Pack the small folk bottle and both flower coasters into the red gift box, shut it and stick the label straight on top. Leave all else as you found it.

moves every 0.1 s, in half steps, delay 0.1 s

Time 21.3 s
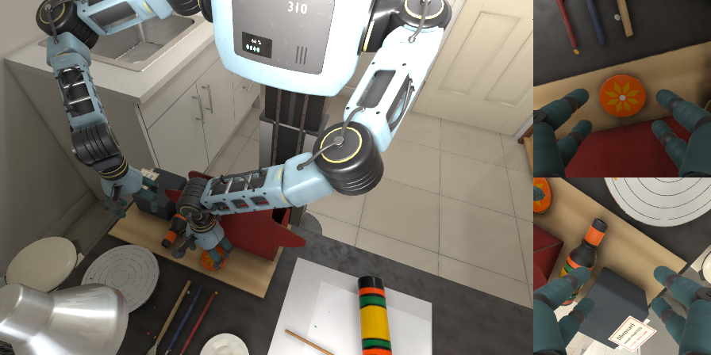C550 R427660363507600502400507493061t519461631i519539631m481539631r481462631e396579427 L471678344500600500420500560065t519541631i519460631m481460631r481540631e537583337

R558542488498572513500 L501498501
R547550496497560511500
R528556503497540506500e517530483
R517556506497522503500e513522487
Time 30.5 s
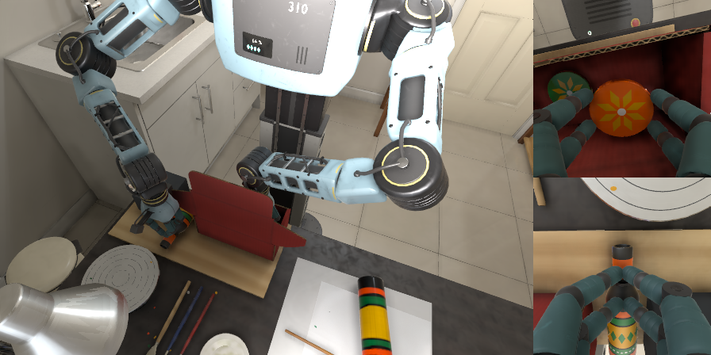C550 R442676359500600500407500537000t519494632i519507632m481508632r481494632e403591418 L500674363500600500583500445055t519535631i519464631m481464631r481535631e559583329

L501566501
Rt500504498i500494497r500504498 L501576501
Ri500494498m500497499 L501568501
L503554500
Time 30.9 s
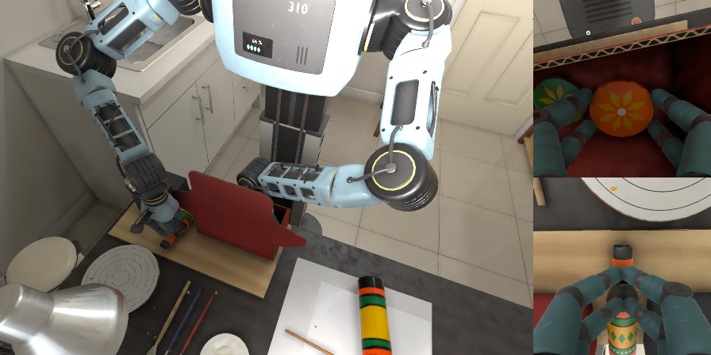C550 R442676359500600500407500537000t519494631i519507632m481508631r481494631e403591418 L500683363500600500583500445055t519535631i519464631m481464631r481535631e557588331

Rt500503499 L501536501
hold
Ri500495498 L501508501
hold
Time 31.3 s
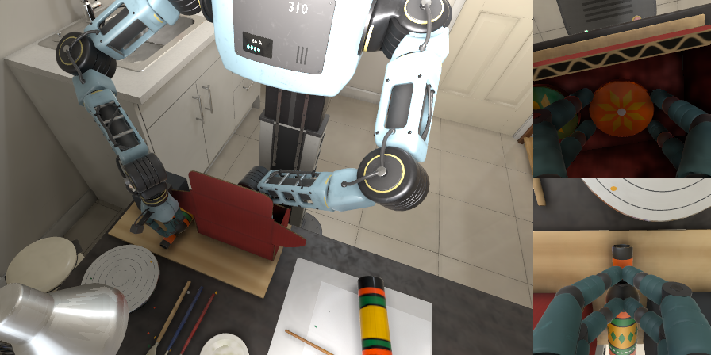C550 R442676359500600500407500537000t519494632i519507632m481508631r481495631e403591418 L500689363500600500583500445055t519535631i519464631m481464631r481535631e556591334

hold
R497490497t500503499r500503499 L503498500t500498500i500503500
R496480493500502500500t500495500i500503500m500504501r500496501 L503492500t500499500i500501500m500501500r500499500
R496480493t500480501i500520501m500519502r500480502 L503478500t500501500i500499500m500499500r500501500
Rt500471500i500531500m500529501r500469501 L501458501t500503500i500497500m500497500r500503500
